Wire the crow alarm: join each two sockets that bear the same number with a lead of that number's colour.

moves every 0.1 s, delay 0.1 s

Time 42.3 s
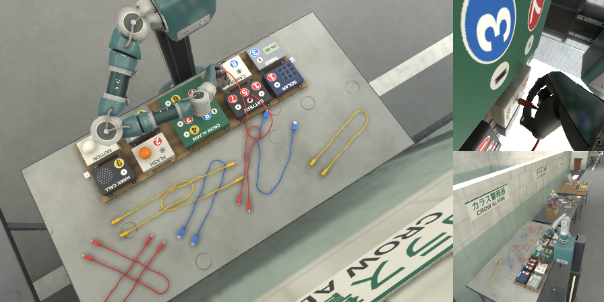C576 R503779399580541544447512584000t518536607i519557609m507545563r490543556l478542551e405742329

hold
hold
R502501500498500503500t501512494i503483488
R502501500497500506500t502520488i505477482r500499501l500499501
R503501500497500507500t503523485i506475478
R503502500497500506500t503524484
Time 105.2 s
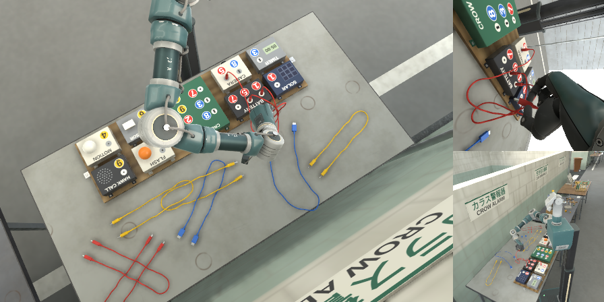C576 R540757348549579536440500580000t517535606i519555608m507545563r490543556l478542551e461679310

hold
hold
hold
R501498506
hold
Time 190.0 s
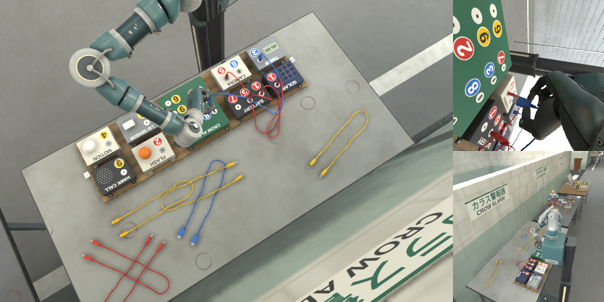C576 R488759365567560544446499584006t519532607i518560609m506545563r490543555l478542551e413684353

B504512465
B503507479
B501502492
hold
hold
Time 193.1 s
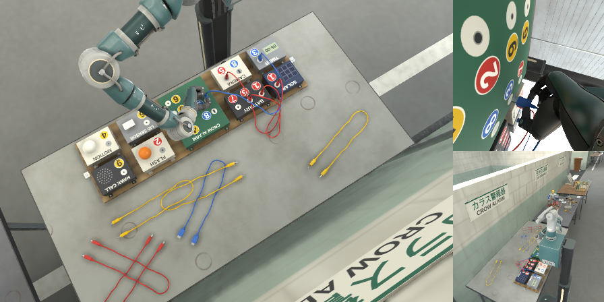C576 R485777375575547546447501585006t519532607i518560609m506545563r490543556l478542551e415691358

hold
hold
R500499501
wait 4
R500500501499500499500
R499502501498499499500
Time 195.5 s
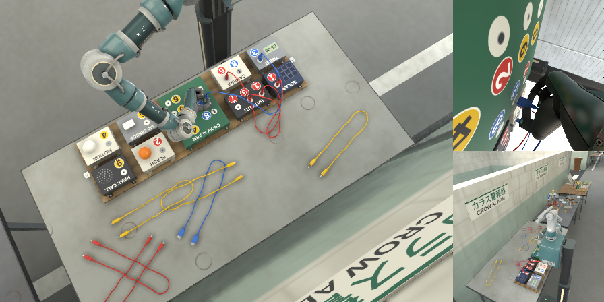C576 R485779375577545546447504585006t518532607i518560609m506545563r490543556l478542551e416692357

hold
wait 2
R501501502499501501500
R501502502
R501503502
hold
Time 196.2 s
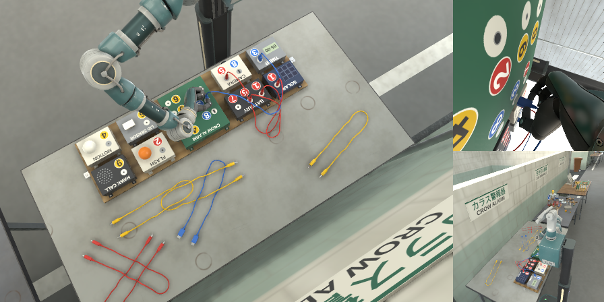C576 R485779375577546545448504585006t518532607i518560609m506545563r490543556l478542551e416692357

hold
hold
R500502501
R500504501
R500506501
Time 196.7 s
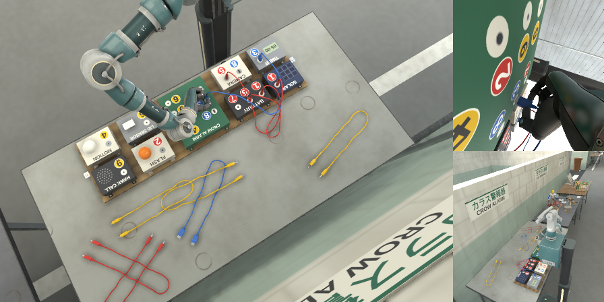C576 R485779375577546545448504585006t519532607i518560609m506545563r490543556l478542551e416692357

R500508501
R500508501
R499509501500500501500
R499510500
hold
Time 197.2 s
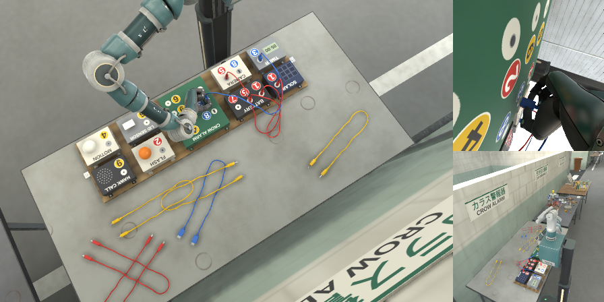C576 R485782375576546545447504585005t516532607i518560608m506545563r490543556l478542551e417693356

hold
hold
R499502501
R499500501499500501500
R500501501
R500502501499501501500
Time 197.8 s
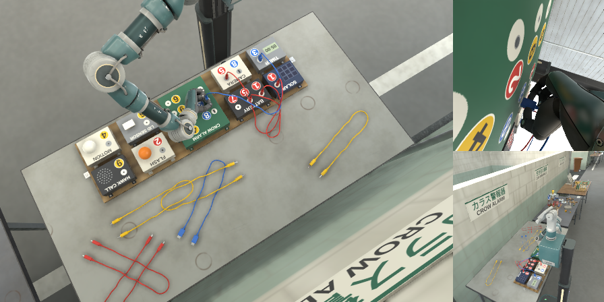C576 R485782375576547545447504585005t516532607i518560608m506545563r490543556l478542551e417693356

R499503501
R499504501
R499505501499500501500
R499506501
R499507501499501501500
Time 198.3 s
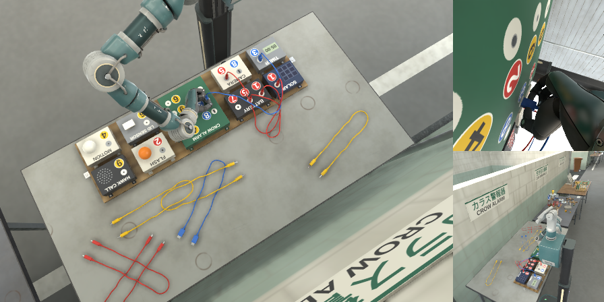C576 R485782375576548545447504585005t516533607i518560608m506545563r490543556l478542551e417693356

R499507501
R499507501t505525483i506476482
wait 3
R499504501
R499502501
R499499501
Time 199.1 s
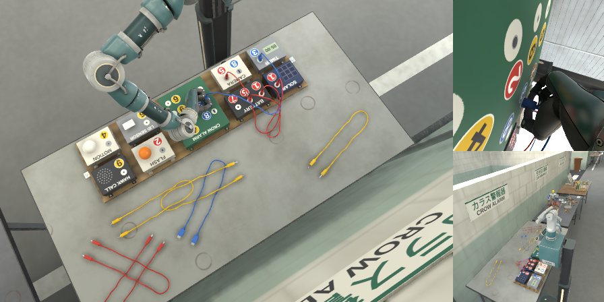C576 R485783375575549544447504585005t515533607i518560609m506545563r490543556l478542551e417693356

R500498501t504520489i504480488
R500497501t501507497i501493497
Rt500499500i500501500
hold
Rt500498500i500502499
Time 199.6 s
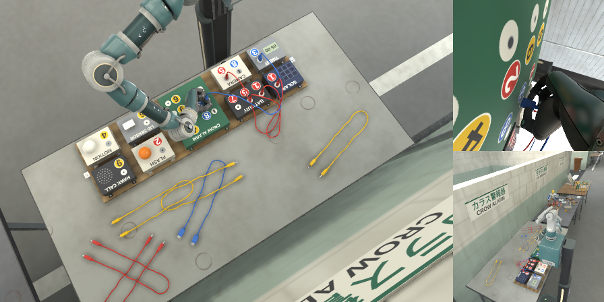C576 R485782375575549544448504585007t515532607i518561609m506545563r490543556l478542551e417693357

Rt499497500i499502499
Rt499494500i499506499m500499502r500499501l500499501
Rt500495499i499505499m500499506r500499502l501497503
Rt502499499m500498507r500498506l500499504
Ri500500499m500499507r500499504l501499503
R499499500t502503500i500498500m500500507r500499508l501500507
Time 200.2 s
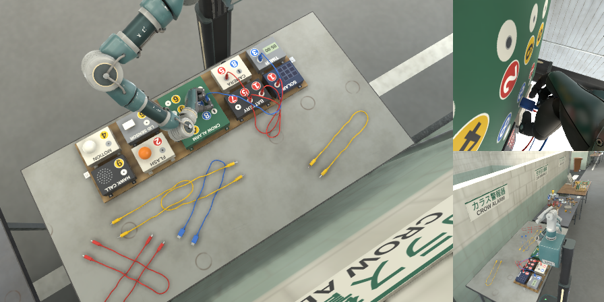C576 R485782375576549544448505585015t515526607i517567608m506543568r490542558l478539553e417693357

R491494496t501503499i500497499m500501504r500499505l501499505
R483487492500501500500t501501500i500499500m500501503r500499504l500500504
R487478492500506500500t501503499i501497499m500501500
R497473495500513500500t500499500i500500501m500500501r500500501
R504475497499520501500t500499500
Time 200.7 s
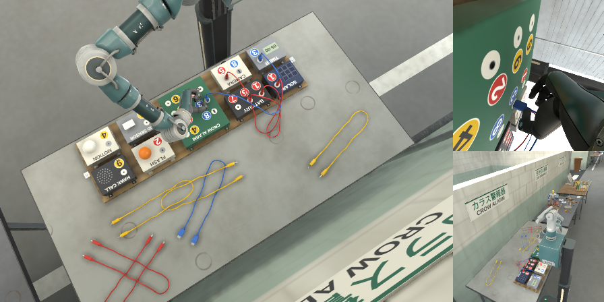C576 R480777372577549541451504587011t517529606i518565607m506544574r490540565l478539559e412689361

R506480497499525501500
R507483495500527501500
R507484493500528502500
R508485491500528502500e483488531
R510486491500528502500e485489530
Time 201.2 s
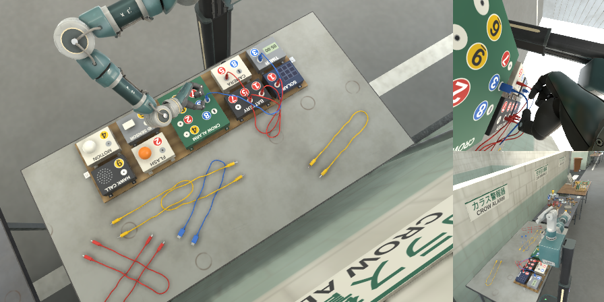C576 R483766367586551504493504600011t517528606i518565608m506544574r490540566l478539559e401680376

R511487489500528502500e488491528
R511488488500527503500
R512490487501527503500
R513490486502527503500
R513491485502527503500
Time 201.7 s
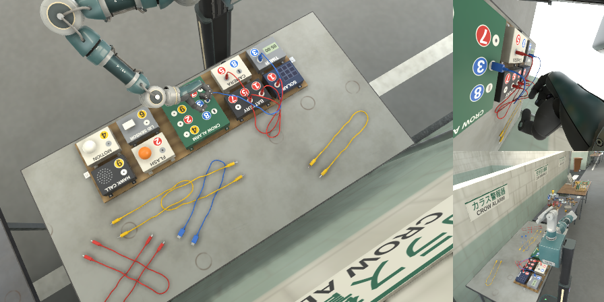C576 R489760359574556462543504590011t517528606i518565608m506544574r490540566l478539559e395675389

R514492484502527503500
R515493483503528503500
R516494482504528503500
R516495481504527503500
R516495480505527503500
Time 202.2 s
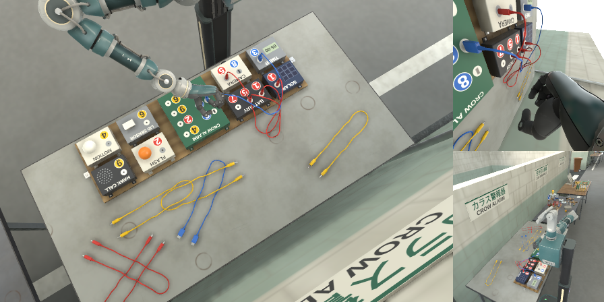C576 R495756349543563435581504558011t517528606i518565608m506544574r490540566l478539559e395674390

R516496480506527502500
R517497480506527502500
R517498478507526502500
R517499478508526501500
R517500478508526500500
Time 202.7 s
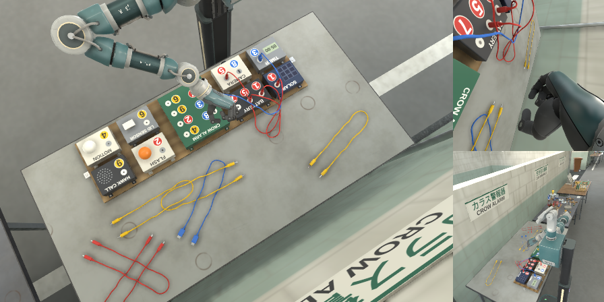C576 R502755338506573432599504513011t517528606i518565608m506544574r490540566l478539559e402681374

R518501478509526499500
R518502477510526498500
R516503478509524497500
R510502487505515498500
R504500497
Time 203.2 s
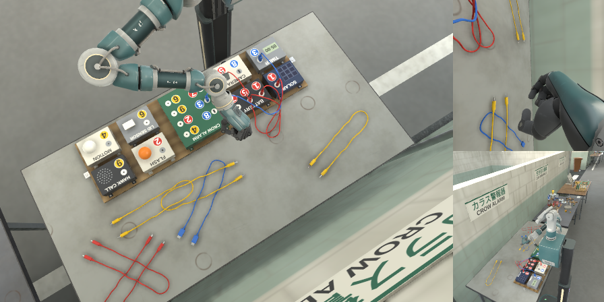C576 R510757326480584450594503467011t517528606i518565608m506544574r490540566l478539559e418688354

R500498502500500500500
R500499502
hold
hold
hold
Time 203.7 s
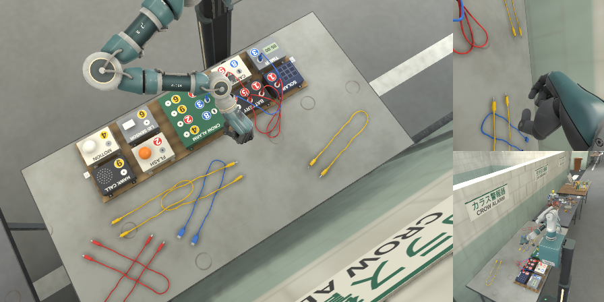C576 R511757325478585452593503463011t517528606i518565608m506544575r490540566l478539559e420688353

B497498500
B487492500
B473484500
B460476499
R496498504 B453472499
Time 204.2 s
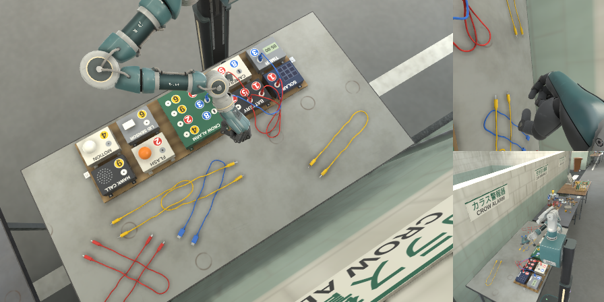C576 R506757327477585452593504463011t517528606i518565608m506544575r490540566l478539559e414688356

B452471499
B457474499
B466480499
B480488500
hold
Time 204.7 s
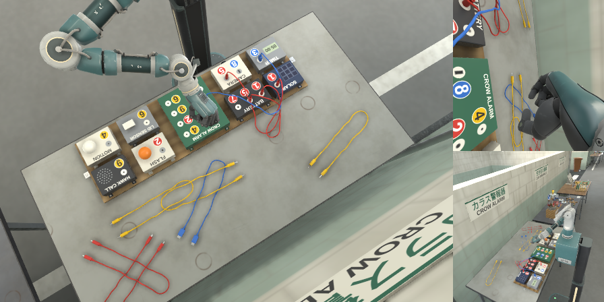C576 R479757341478585452593503463011t517528606i518565608m506544575r490540566l478539559e390688368

hold
hold
hold
hold
hold
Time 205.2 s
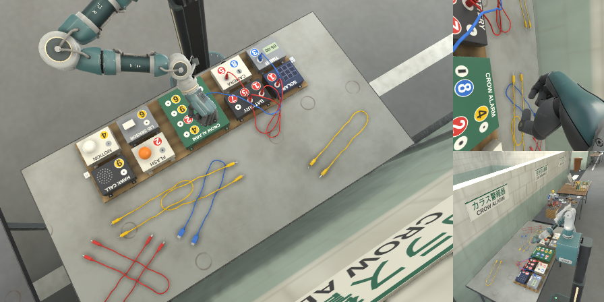C576 R480757340478585452593504463011t517528606i518565608m506544575r490540566l478539559e389688369

hold
hold
hold
hold
R508502491505510497500
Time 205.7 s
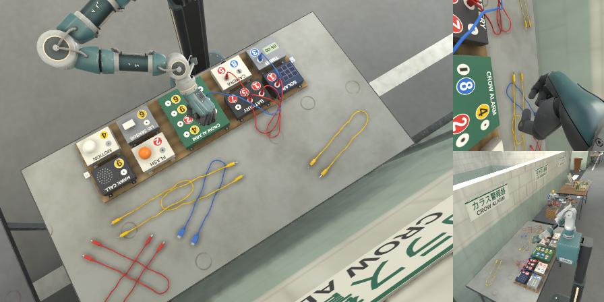C576 R479757341478585452593503463011t517528606i518565608m506544575r490540566l478539559e388688369

R516506481510520494500
R520509475512523492500
R520510475512522491500
R519512476511522489500
R518514476511521487500
